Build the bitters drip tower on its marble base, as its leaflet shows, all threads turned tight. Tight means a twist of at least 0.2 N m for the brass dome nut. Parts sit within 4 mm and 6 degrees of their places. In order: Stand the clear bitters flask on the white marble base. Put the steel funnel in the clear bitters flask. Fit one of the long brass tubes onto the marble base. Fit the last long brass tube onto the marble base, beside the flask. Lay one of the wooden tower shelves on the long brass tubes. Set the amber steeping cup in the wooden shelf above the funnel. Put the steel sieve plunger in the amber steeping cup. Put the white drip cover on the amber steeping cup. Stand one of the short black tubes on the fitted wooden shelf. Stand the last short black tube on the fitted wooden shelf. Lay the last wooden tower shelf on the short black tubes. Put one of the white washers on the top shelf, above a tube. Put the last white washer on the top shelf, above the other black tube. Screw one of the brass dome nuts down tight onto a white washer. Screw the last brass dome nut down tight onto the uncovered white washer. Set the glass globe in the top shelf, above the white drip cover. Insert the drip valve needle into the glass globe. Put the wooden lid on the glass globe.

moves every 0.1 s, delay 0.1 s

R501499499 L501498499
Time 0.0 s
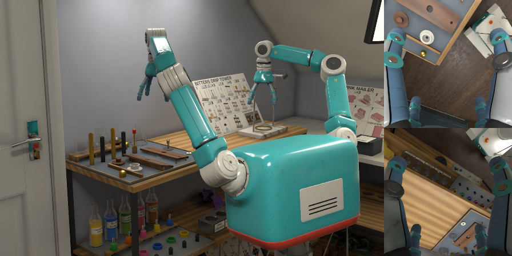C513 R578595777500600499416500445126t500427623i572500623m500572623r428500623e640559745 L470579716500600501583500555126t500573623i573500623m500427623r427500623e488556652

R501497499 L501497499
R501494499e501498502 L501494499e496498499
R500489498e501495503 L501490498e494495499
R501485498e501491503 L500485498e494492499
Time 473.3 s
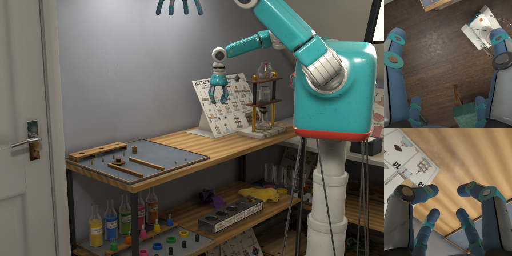C513 R534610836499600499435499424038t500474623i526500623m500526623r474500623e603533829 L492502679499600501532500595126t500573623i573500623m500427623r427500623e547486651

R501524499
R501512499500500500500
R501504500
hold
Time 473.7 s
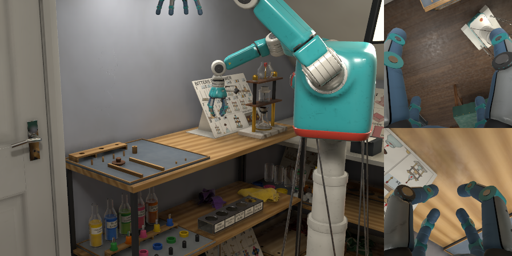C513 R534622836499600499435499424038t500474623i526500623m500526623r474500623e600539828 L492502679499600500532500595126t500573623i573500623m500427623r427500623e547486651

hold
hold
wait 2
R501497500
hold
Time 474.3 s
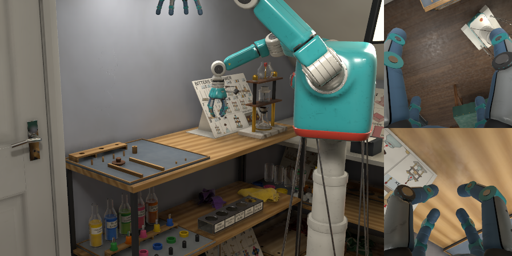C513 R534623836499600499435499424038t500474623i526500623m500526623r474500623e600540828 L492502679499600500532500595126t500573623i573500623m500427623r427500623e547486651

hold
hold
B501500503
B503500510
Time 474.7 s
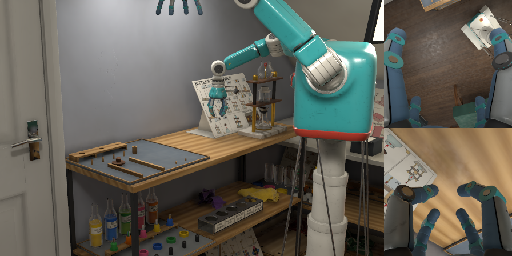C513 R534622836499600499435499424038t500474623i526500623m500526623r474500623e600540828 L492502679499600500532500595126t500573623i573500623m500427623r427500623e547486651

B505500522
R500499499 B508501534
L501499498 B511502543
R499499498 L499500498 B513503550
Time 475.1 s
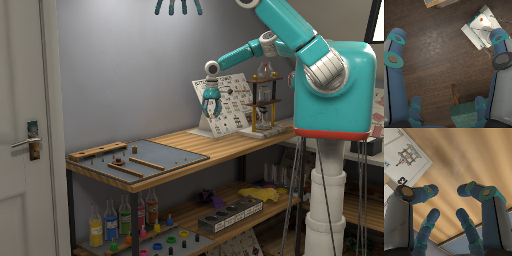C513 R524622831499600499440499420038t500474623i526500623m500526623r474500623e590540828 L491502672499600500527500596126t500573623i573500623m500427623r427500623e548486648

B515505557
R499499499 L500498499 B517507562
B519509561
B519512557
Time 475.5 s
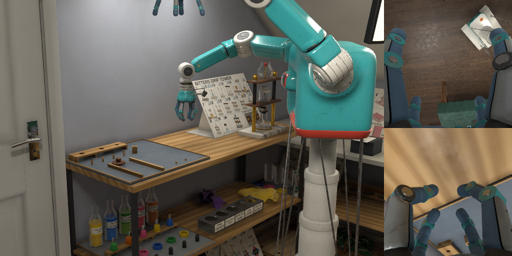C513 R492622810500600499457499410038t500474623i526500623m500526623r474500623e558540820 L493502648499600500507500600126t500573623i573500623m500427623r427500623e553486635

B520515556
B521517555
B521520553
B520522551
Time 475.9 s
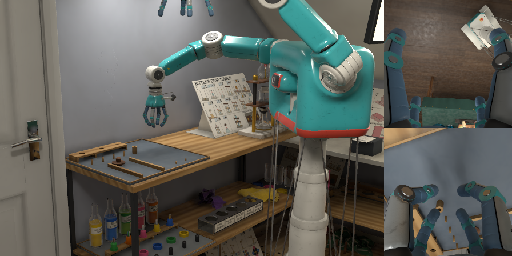C513 R461622780500600499479499402038t500474623i526500623m500526623r474500623e522540804 L499502622499600500483500599126t500573623i573500623m500427623r427500623e561486624

B519524547
B517526540
B514528531
B512531523
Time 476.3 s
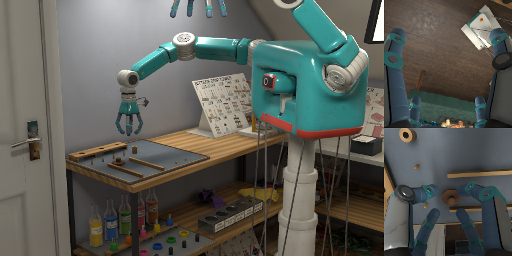C513 R438622746500600499500499400038t500474623i526500623m500526623r474500623e493540784 L508502600499600500463500593126t500573623i573500623m500427623r427500623e568486615

B509532514
R502498501 B506534503
R503498502 L502498502 B502535492
R502498503
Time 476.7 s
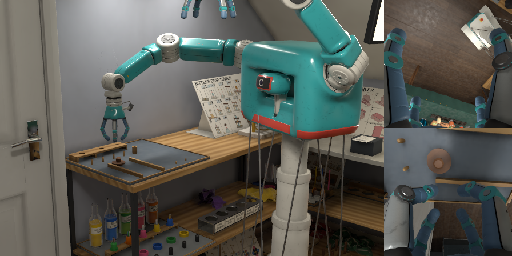C513 R428623726501600499511499401038t500474623i526500623m500526623r474500623e479540770 L513502588499600500453500588126t500573623i573500623m500427623r427500623e572486610

hold
hold
hold
hold
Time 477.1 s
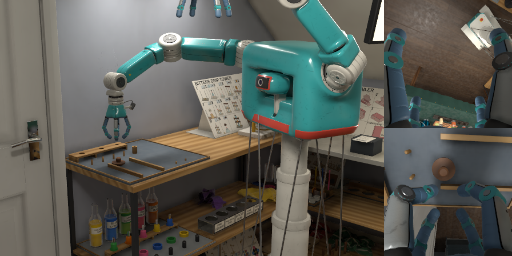C513 R429622733500600499507499400038t500474623i526500623m500526623r474500623e481540774 L510501592499600500456500590126t500573623i573500623m500427623r427500623e569486611

hold
hold
hold
hold
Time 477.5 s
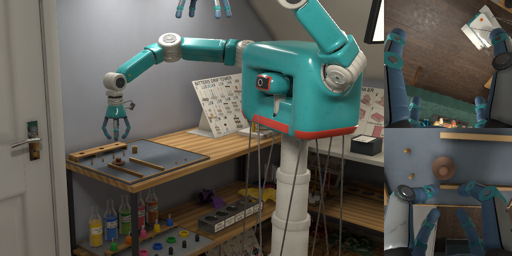C513 R429623732500600499507499400038t500474623i526500623m500526623r474500623e481540774 L510502591499600500456500590126t500573623i573500623m500427623r427500623e569486611

hold
R501502502 B500500500
R502507504
R501516507
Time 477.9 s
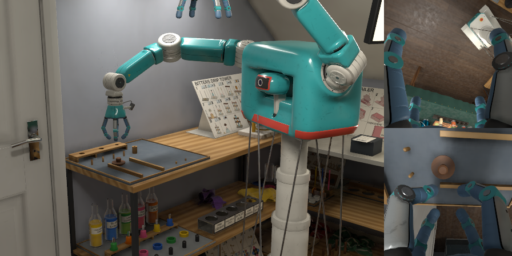C513 R429623733500600499507499400038t500474623i526500623m500526623r474500623e481540774 L509502591499600500457500590126t500573623i573500623m500427623r427500623e568486611

R501522507 L503498500
R503524508
R502523507501500501500 L502498502
R500518505
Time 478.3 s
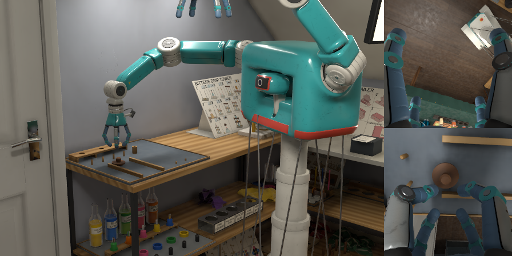C513 R429632735500600499507499400038t500474623i526500623m500526623r474500623e481545774 L510501591499600500456500590126t500573623i573500623m500427623r427500623e569485610

R500512502500500500500 L498500500
hold
hold
hold
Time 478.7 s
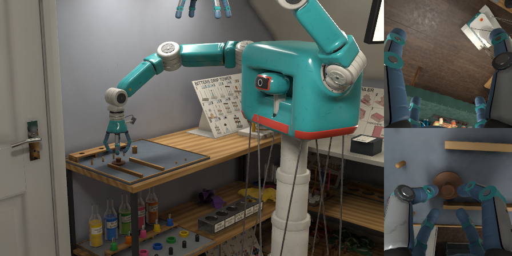C513 R429638736500600500508500400038t500474623i526500623m500526623r474500623e481548773 L510502591499600500456500590126t500573623i573500623m500427623r427500623e569486611

hold
R501499500500501500500 L500499500
hold
R501501501
